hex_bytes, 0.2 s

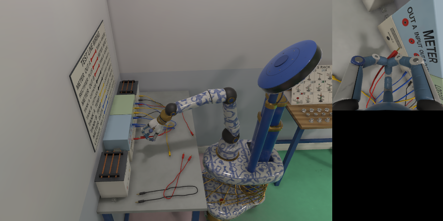R -154 1004 1002, -63 77 -5, -43 -30 85, 0, tips 0 -8 133, 5 3 130, -7 6 134. Base. Camera 1134, -2 63 78, 100 3 0

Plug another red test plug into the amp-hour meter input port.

89C86C8637907F2882FFF800800800800800800800800800800800800
